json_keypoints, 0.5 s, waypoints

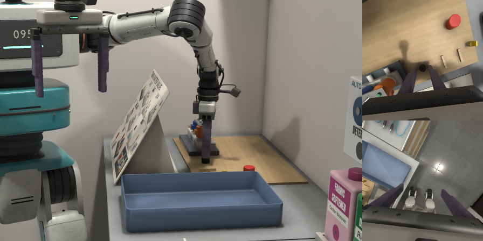R 440 23 332, 0 0 -100, 0 -100 0, 128. L 154 551 44, 0 0 -100, 82 -57 0, 41. Base. Camera 1617 -382 566, -84 48 -24, 49 87 2
{"right": {"points": [439.9, 23.2, 452.2, 439.8, 97.3, 332.3, 439.6, -50.7, 332.1]}, "left": {"points": [153.9, 551.2, 163.7, 178.4, 533.6, 43.7, 128.7, 568.4, 43.8]}, "base": [0.0, 0.0, 0.000]}

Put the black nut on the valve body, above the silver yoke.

{"right": {"points": [439.9, 23.3, 452.2, 439.8, 97.4, 332.2, 439.6, -50.6, 332.1]}, "left": {"points": [153.3, 550.4, 148.2, 177.8, 532.7, 28.2, 128.1, 567.6, 28.3]}, "base": [-0.1, 0.0, 0.000]}
